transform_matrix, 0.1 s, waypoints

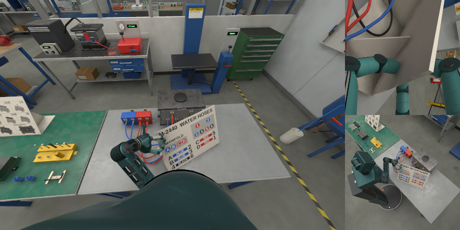R 371 123 201, 43 -77 -48, -60 -64 48, 0, tips 0 -12 136, 6 3 136, -6 3 136. Base. Camera 103 16 800, 61 14 -78, 22 -98 0
matrix: 0.674 -0.602 0.428 0.371 -0.081 -0.636 -0.767 0.123 0.734 0.482 -0.478 0.201; gripper: 0.000; thumb: 0.000 -0.012 0.136; index: 0.006 0.003 0.136; middle: -0.006 0.003 0.136
base: 0.000 0.000 0.000

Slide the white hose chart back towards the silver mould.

matrix: 0.674 -0.612 0.414 0.386 -0.099 -0.630 -0.771 0.148 0.732 0.478 -0.485 0.200; gripper: 0.012; thumb: 0.000 0.007 0.121; index: -0.015 -0.008 0.113; middle: 0.017 -0.009 0.112
